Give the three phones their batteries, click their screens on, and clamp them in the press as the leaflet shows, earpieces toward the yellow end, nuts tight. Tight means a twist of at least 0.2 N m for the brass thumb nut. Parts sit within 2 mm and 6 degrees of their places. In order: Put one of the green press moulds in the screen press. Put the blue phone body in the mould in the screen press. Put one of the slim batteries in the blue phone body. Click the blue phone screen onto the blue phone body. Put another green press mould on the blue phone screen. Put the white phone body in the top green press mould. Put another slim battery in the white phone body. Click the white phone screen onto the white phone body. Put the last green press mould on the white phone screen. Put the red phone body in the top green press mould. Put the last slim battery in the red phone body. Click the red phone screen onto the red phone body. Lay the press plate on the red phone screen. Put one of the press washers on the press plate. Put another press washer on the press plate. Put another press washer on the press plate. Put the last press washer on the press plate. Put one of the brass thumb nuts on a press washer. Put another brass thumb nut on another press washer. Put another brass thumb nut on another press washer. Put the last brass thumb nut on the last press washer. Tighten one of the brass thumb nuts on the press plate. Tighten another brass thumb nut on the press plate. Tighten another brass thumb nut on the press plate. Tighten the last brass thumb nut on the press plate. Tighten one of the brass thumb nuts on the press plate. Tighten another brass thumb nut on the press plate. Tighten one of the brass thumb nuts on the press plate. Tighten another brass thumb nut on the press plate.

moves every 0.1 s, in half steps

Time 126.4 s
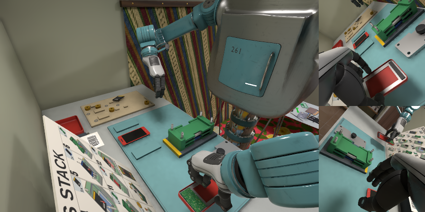C531 R499572399500600501527501404035t515522624i521572625m504572625e499538491 L527584307502600501558500418032t516485613i516422614m506455564e602545309

L507430593504500496500
L507460614504502496500
L509484627504502496500e505526518
L509496630504500496500
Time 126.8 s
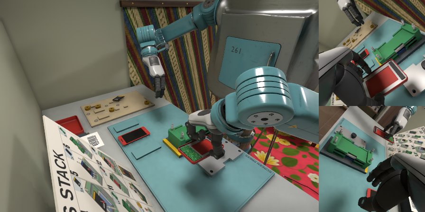C531 R499572399500600501527501404035t515522624i521572625m504572625e499538491 L528576331505600503557499418032t516485613i516422614m506455564e604548311

L509500630504500496500
L509502630504500496500
L508506628504502496500
L509514621506502497500
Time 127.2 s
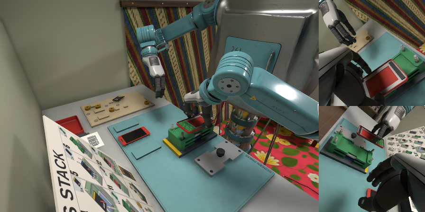C531 R499572399500600501527501404035t515522624i521572625m504572625e499538491 L530577359508600505557499418032t516485613i516422614m506455564e602555318

L506538589504500498500
L504560552503500497500
L502556521
L500540506
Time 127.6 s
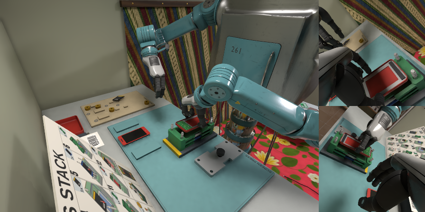C531 R499572399500600501527501404035t515522624i521572625m504572625e499538491 L531587369510599506557500418032t516485613i516422614m506455564e602560324

L500520500
L500506497
hold
hold
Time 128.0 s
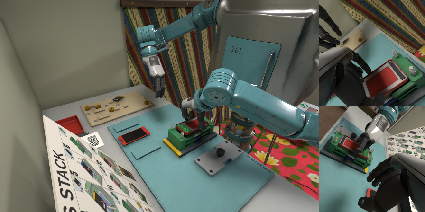C531 R499572399500600501527501404035t515522624i521572625m504572625e499538491 L531589368509599506557500418032t516485613i516422614m506455564e603561325

L499500499504500496500
L496502499508502488500
L496508499
L497512500
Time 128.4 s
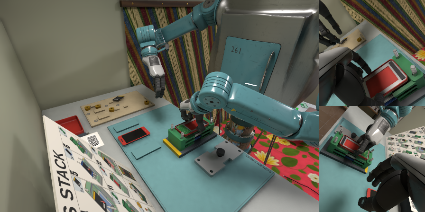C531 R499572399500600501527501404035t515522624i521572625m504572625e499538491 L530590368515598510556500417032t516485613i516422614m506455564e601560325

L501514501
L500512500
hold
L500502500
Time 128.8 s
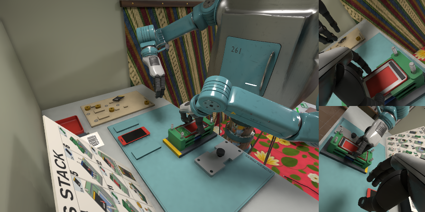C531 R499572399500600501527501404035t515522624i521572625m504572625e499538491 L530592368514598510556500417032t516485613i516422614m506455564e601561326

hold
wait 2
Rt500496501i499505501m500496498
Rt500486502i498516502m500483487
Rt501476501i496526500m501474469
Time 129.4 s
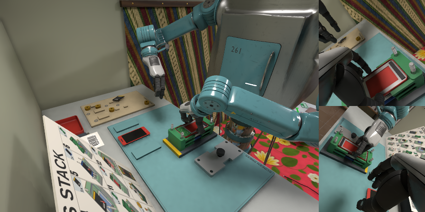C531 R499572399500600501527501404044t515513626i520583627m504560617e499538491 L530592368514598510556500417032t516485613i516422614m506455564e601561326

Rt501475499i495525498m502477461
Rt500480496i496517496m502489467
Rt500489497
Rm500499493
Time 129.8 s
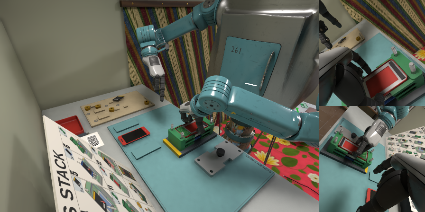C531 R499572399500600501527501404069t515489623i515605624m506543578e499538491 L530592368514598510556500417032t516485613i516422614m506455564e601561326

Rm500500495
hold
Rt500499500m500501498
hold
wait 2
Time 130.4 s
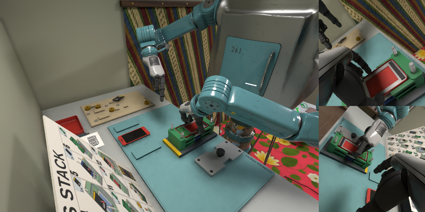C531 R499572399500600501527501404072t515488623i515605623m506544574e499538491 L530592368514598510556500417032t516485613i516422614m506455564e601561326

hold
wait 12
R477500498501528499500t500504501i500489502 Lt501490498i501509498m500500499
R453500495503558500500t500510502i500483500 Lt500498500i500502500m500500499
R435500497503578500500t500512501i500483495 L500496500t500501501i500499501m500500501
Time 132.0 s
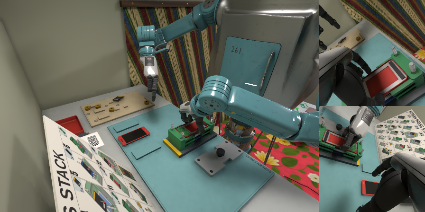C531 R493572399501600502500502400058t515494625i515591624m506544574e499538491 L530592368514598510556500417032t516485613i516422614m506455563e601561326

R426498501503590497500t500512500i500487488 L500490500t500502503i500498503m500500501
R421498507503594497500t500510495i501489484 L500474500i500498504
R418500512503596497500t500510489i501491489 L500454500t500502502i500497502m500501504
R416500524500596497500t500512483i500497494 L503426494500498500500t500503501i500497500m500500506
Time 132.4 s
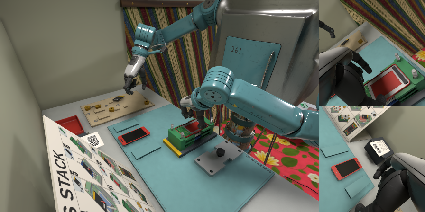C531 R477572400506600502436505423036t516509618i516576608m506544574e499540489 L530584368514598510556500417035t516488616i516419617m506456566e600560325

R414500538500592497500t500510486i500498499 L508412483499494501500i499497500m500500506
R415500561501586496500t499504498i500497499 L523430451496484504500t499503500i499497500m500500506
R418502582500578494500t500500504i501495499m500500498 L540460417495476509500
R427512604500566494500t500502498i500499500m500499500 L549484399493474510500i500499500
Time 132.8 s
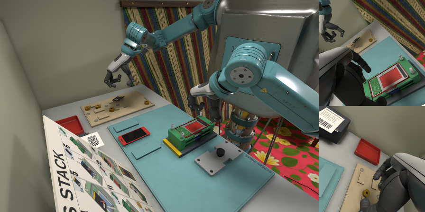C531 R459573414510599496404509473028t516515612i517573607m506544574e500540489 L536572355508599508567501425040t515491616i515416617m506456573e605556317

R436524618500554494500t500501497i500499500m500499500 L550494394492474509500m500500501
R446544621500546494500t500503497i500498500m500500498e524476568 L547500397490474508500m500500501
R456564614497544494500t501500498i500502500m500501500 L544500404490476508500
R469580588496550496500t500498500i500501500 L535500423492480506500e564490483
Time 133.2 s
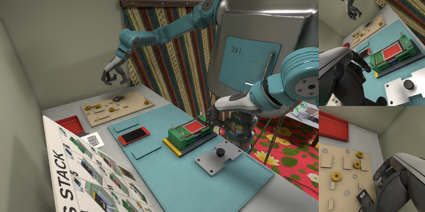C531 R448583438513599491401513508025t516518607i517573607m506544573e504536503 L546571334501600502579501439040t515491616i515416617m506456574e625553309

R480588560497552497500t501501498i500503500m500500502 L524500446494486503500
R490580532499538499500t500501499 L513502471497492500500
R496560513500522500500
R500532503500510500500
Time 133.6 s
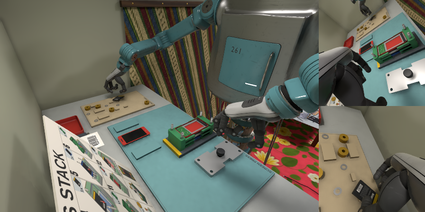C531 R446598444511598486406515531026t516519606i517575607m506544575e508542502 L549571329500600501582500443040t515491616i515416617m506456574e631552307

R501512501
hold
hold
R499512499
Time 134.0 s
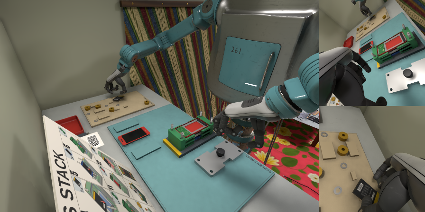C531 R446599444511598486406515532026t516519606i517575607m506543575e508542502 L549571329500600500582500443040t515491616i515416617m506456574e631552307

R497526500
R500532500
R501528499501500501500
R503520497
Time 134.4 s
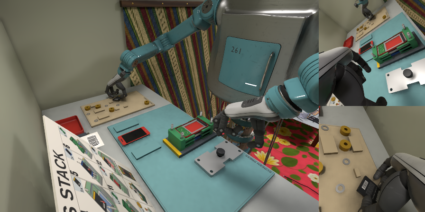C531 R446605444511598487406515532026t516519606i517575607m506543575e509545501 L549571329500600500582500443040t515491616i515416617m506456574e631552307

R501514499
R500508500
hold
hold
Rt501502500i500498500
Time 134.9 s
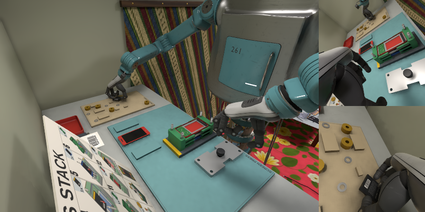C531 R446607444511599487406514532026t516519606i517575607m506543575e509546500 L549571329500600500582500443040t515491616i515416617m506456574e631552307

Rt501508500i500492501
Rt501506500i500499500
Rt500502499i500498499m500500498
Rt500502499i501497498m500500497
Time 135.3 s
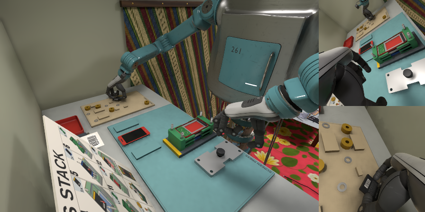C531 R446606444511599487406514532020t517523606i517572607m506544573e509546500 L549571329500600500582500443040t515491616i515416617m506456574e631552307

Rt500500499i501497499m500500497
Rt500502500i500497500m500500497
Rt500504499i500496499m500500497
Rm500500497
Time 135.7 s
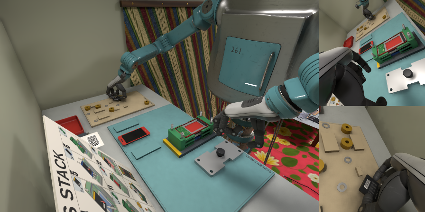C531 R446606444511599487406514532020t517523606i517571607m506544570e509546500 L549571329500600500582500443040t515491616i515416617m506456574e631552307

Rt500505499m500500497
Rm500500497
Ri501495499m500500497
Rm500500497
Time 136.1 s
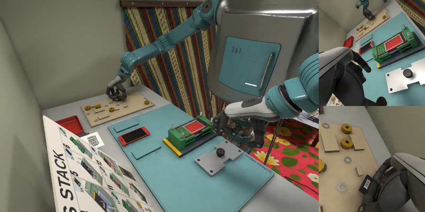C531 R446606444511599487406514532020t517523606i517571607m506544566e509546500 L549571329500600500582500443040t515491616i515416617m506456574e631552307

hold
Rm500501498
R500498500
R500484500501498499500
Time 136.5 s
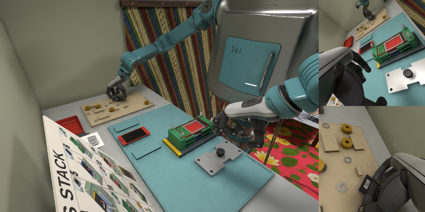C531 R446606444511599487406515531020t517523607i517571608m506545564e509546500 L549571329500600500582500443040t515491616i515416617m506456574e631552307

R501464499500494500500
R505436491501478501500
R513414480501460501500
R528402460502452504500
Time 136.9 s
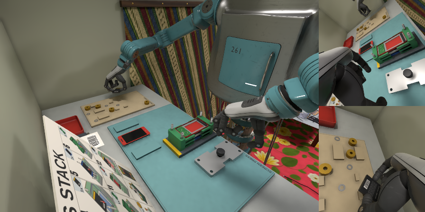C531 R448591441512599490402513512020t517523607i517571608m506545563e507540504 L549571329500600500582500443040t515491616i515416617m506456574e631552307

R544408440502450504500
R561430421503452503500e484486488
R573456407501456501500e482504470
R582478401500456503500
